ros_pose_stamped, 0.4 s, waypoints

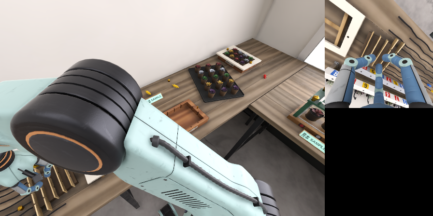R 360 439 128, -1 -1 -100, -15 99 -1, 19, tips 0 -17 147, 15 9 147, -15 9 147. Base. Camera 40 171 657, 53 -33 -78, -52 -85 0
pose: {position: {x: 0.3596, y: 0.4394, z: 0.1284}, orientation: {x: 0.073, y: -0.997, z: 0.004, w: 0.006}}
gripper: {position: 0.0187}
thumb: {thumb_x: 0.0000, thumb_y: -0.0173, thumb_z: 0.1467}
index: {index_x: 0.0149, index_y: 0.0089, index_z: 0.1467}
middle: {middle_x: -0.0149, middle_y: 0.0089, middle_z: 0.1467}
base: {forward: 0.0000, left: 0.0000, turn_left: 0.000}

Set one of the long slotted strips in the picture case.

pose: {position: {x: 0.3779, y: 0.5128, z: 0.0879}, orientation: {x: 0.079, y: -0.997, z: 0.001, w: 0.004}}
gripper: {position: 0.0191}
thumb: {thumb_x: 0.0000, thumb_y: -0.0176, thumb_z: 0.1466}
index: {index_x: 0.0156, index_y: 0.0086, index_z: 0.1470}
middle: {middle_x: -0.0156, middle_y: 0.0086, middle_z: 0.1470}
base: {forward: 0.0001, left: 0.0000, turn_left: 0.000}
